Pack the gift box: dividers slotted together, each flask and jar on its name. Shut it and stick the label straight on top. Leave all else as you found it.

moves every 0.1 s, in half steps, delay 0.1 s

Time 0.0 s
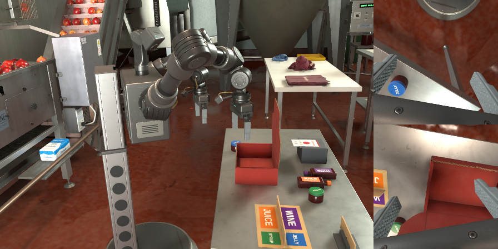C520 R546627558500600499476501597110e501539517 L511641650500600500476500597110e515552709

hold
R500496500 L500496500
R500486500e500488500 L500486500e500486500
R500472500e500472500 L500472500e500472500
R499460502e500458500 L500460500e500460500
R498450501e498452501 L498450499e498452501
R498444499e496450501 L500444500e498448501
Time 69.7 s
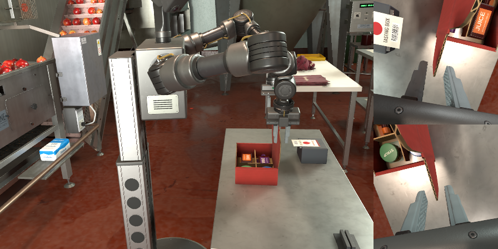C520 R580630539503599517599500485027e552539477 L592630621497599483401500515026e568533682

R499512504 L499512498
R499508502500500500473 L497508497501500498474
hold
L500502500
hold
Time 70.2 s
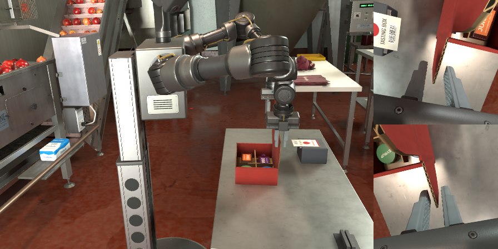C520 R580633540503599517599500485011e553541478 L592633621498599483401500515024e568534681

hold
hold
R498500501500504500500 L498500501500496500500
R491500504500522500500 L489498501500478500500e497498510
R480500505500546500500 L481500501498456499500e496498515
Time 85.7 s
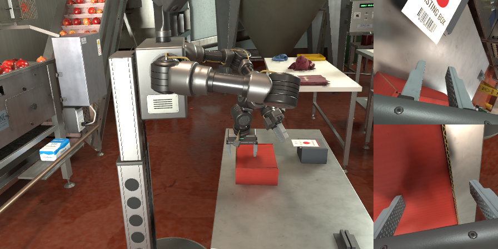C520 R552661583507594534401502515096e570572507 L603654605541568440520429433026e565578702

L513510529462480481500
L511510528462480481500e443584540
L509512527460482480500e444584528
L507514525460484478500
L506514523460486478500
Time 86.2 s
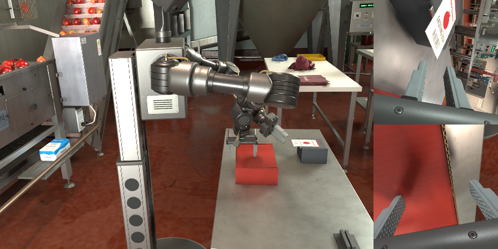C520 R552661583507594534401502515096e570572507 L606657613562536430516407466026e549602716

L506514523460486478500
L507514519460488478500
L511514512464490479500
L513512504468492482500
L511508499480496488500
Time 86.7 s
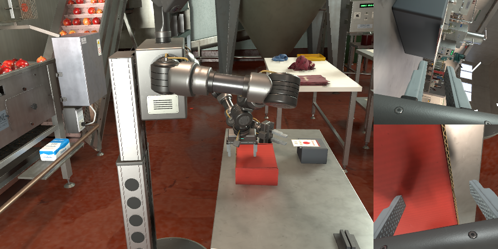C520 R552661583507594534401502515096e570572507 L608660617571507430503400494026e540617713

L505502497491498495500
hold
R498502501499500502500
hold
hold
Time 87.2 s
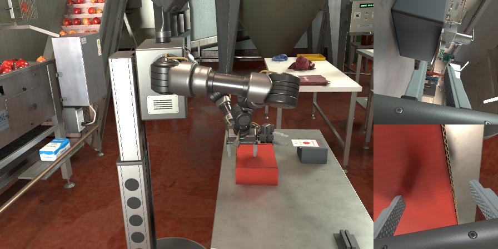C520 R552661583507594534401502515096e570572508 L609661617572500431500400500026e537623709

R509482498495500503489 L509502490
R524462496491500504460 L520502481
R550446493484500504460 L526502474
R567446490478500504460e507414533 L528500475
R580446489472500504460e506410543 L523500477
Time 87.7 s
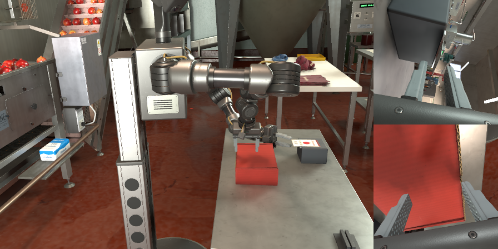C520 R558654582505596527401501515068e571564510 L613661613572500431500400500026e539623706

R580448489472500504460e503420549 L519500485
R574452490474500505460 L510500488
R561458490478500504468 L508500494
R537474494487500502500
hold
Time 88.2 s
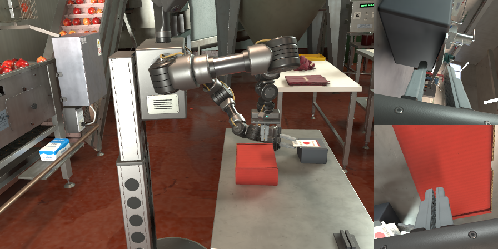C520 R575642579501600506401500515000e572546520 L616661610572500431500400500026e541624701

hold
L498498499501500498474
hold
R500500500
hold
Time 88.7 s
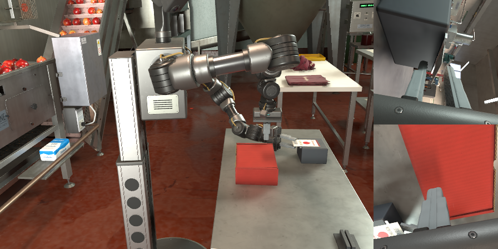C520 R576642579501600505401500515000e572545521 L616661610572500431499400500018e541624701

hold
hold
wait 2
L501486498
L501472498
L500456500e515470521
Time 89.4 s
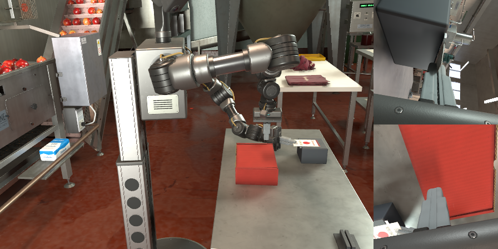C520 R576642579501600505401500515000e572545521 L616660610572500431499400500000e542623702

L496452499
L489448495501500502500
L473450486
L443460473503502505500
L416476459504502507500
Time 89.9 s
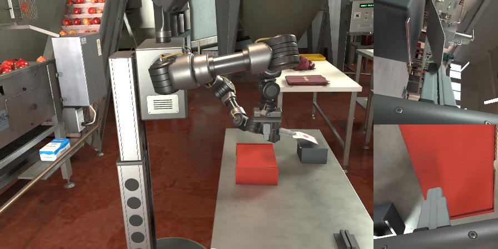C520 R576642579501600505401500515000e572545521 L613648608572501431501400499000e544617708

L397488452504502509500e485516500
L395492452503500511500
L395496453504500509500
L397498454504500509500
L394500455e466554467
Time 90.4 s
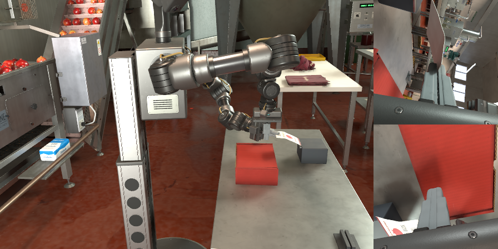C520 R576642579501600505401500515000e572545521 L589646598571510431509401495000e538624706

L395500453499500504500
L395506453
L397510454498500501500
L406514459494500498500e435564450
L422516466495500496500e444548457
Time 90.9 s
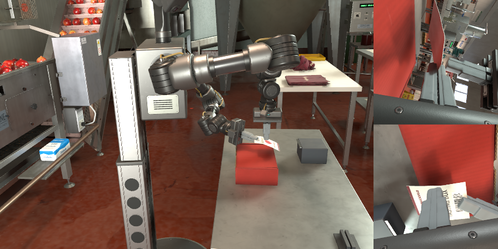C520 R576642579501600505401500515000e572545521 L563647587571511430512401496000e525640695

L452512478
hold
L498502499498500499500
hold
hold
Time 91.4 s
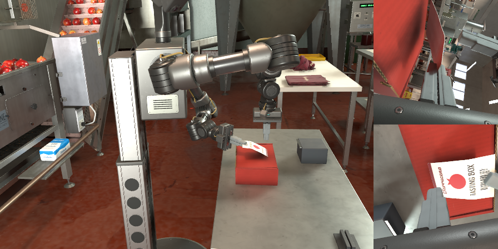C520 R576642579501600505401500515000e572545521 L555649584571509430510401498000e520643692

hold
R500514508 L498512501
R501530517498500499500 L497524503
R501548517 L499532504
R502552509 L501530502
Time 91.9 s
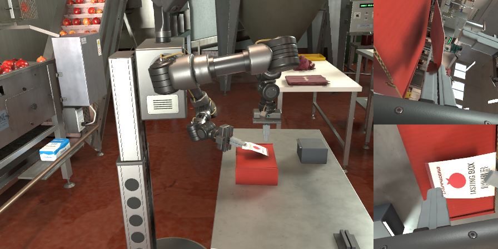C520 R576644581501600505401500515000e573547523 L555651584571508430510401498000e519644692

R501556502 L500526500
R501554498 L499520498
R501548498
R500538500 L500506500
R499526502e501516502
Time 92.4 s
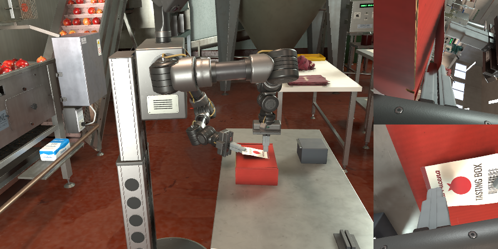C520 R576657582501600505401500515000e574557526 L555656584571508430510401499000e518644692

R499516502e501506504
R498508499
R499506498
hold
hold
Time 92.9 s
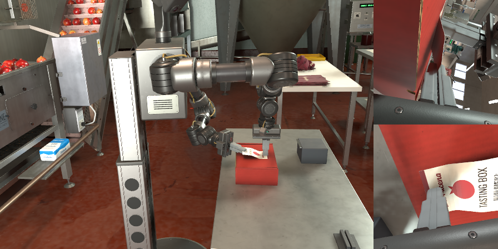C520 R576661582501600505401500515000e574559527 L555657584571508430510401498000e518644692

L498496499500500500510
L498494499500500500508
hold
L498498501
L491498508
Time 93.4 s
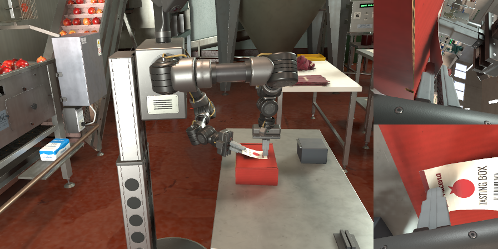C520 R576661582501600505401501515000e574559527 L555656584571508430510401498007e518644692

L485498517
L471496527e483498522
R499504498500500500510 L462496537e475498530
R498496499500500500507 L454492543e469498537
R494486500499500502517 L454486545500500500505
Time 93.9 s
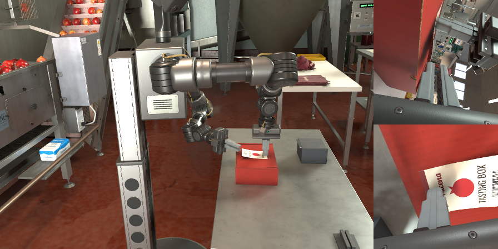C520 R576661582501600505401501515000e574559527 L549655590571509430510401498007e515644696

R479474500 L458480538
R463468504500500500522 L466478532500500500509
R446478506 L478480521
R440492508 L486486513
R446510506
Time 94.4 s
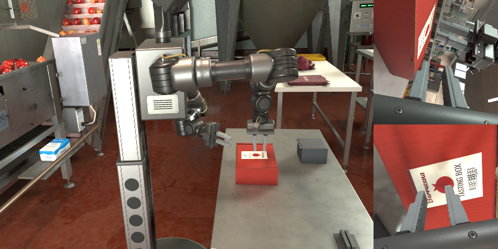C520 R567656583501600505401501515028e574556528 L540651598571509430511401498020e507643705

R461520506
R476526504
R487522501
R496518501e500512506
R498514499e500502506
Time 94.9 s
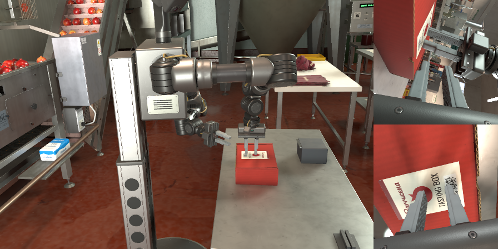C520 R561660584501600505401500515028e574560530 L540650599571509430511401498020e507643705

Re500504500
R500506500
L500500500
hold
hold
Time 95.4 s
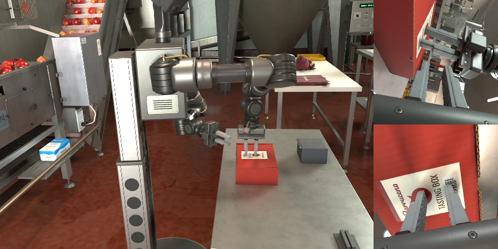C520 R561661584502600505401501515028e574561531 L540650598571509430510401498020e507643705

hold
R499484496501500502503 L501496519500504500514
R497460489504500501520 L501492540500510500535
R492440469508500500500 L501488563500516500500e529432587
R483434449513500499532 L498488572500520500540e532414599
R478434431517500499500 L497488576500522500532e527402603
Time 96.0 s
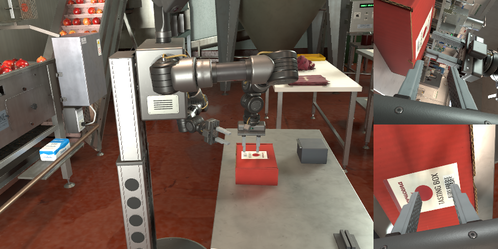C520 R560655582501600507401500515048e574557526 L541649605567509426510401498044e510637714

R478436423520500497528 L497488576500522500538e516398598
R477438421520498497500 L497486576500522500500
R476438423520498497527 L498486574500522500523
R476436423519500499500e425468354 L497488568500520500500
R479442428517500499500e418458373 L497492553500516500500
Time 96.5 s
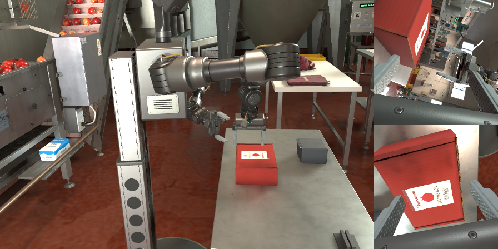C520 R554638562504597524401501514109e561546488 L540646625551509415510401496110e513608740

R485462452513500499500e438462418 L500494531500510500500
R493484479e472480467 L501498513e490484512
Re495496496
L501502502
hold
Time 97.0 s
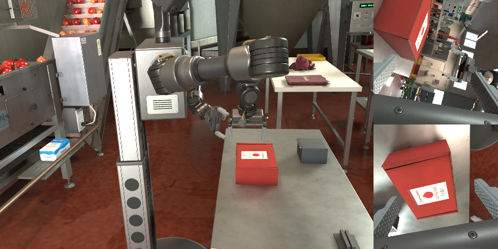C520 R552631554505595531401500514110e552541477 L540645631546509412510401495110e511603744

hold
hold
R500500500
hold
hold
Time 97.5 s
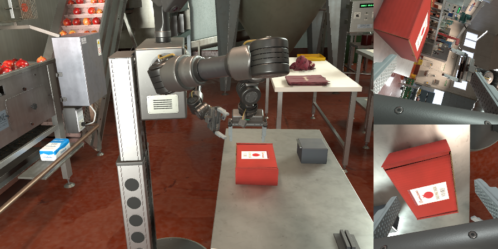C520 R552631554505595531401500514110e552541477 L540645631546509412510401495110e511603744

hold
hold
hold
hold
hold
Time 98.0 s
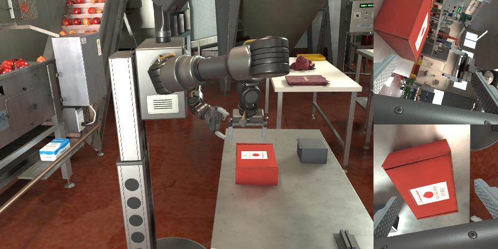C520 R552631555505595531401500514110e553541477 L540645631546509412510401495110e511603744

hold
hold
hold
hold
hold
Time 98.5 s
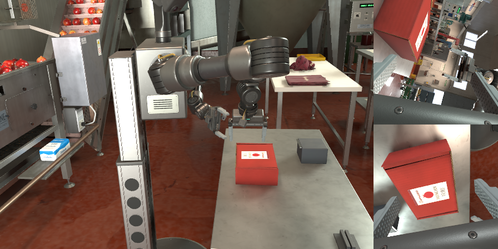C520 R552631555505595531401500514110e553541477 L540645631546509412510401495110e511603744

done
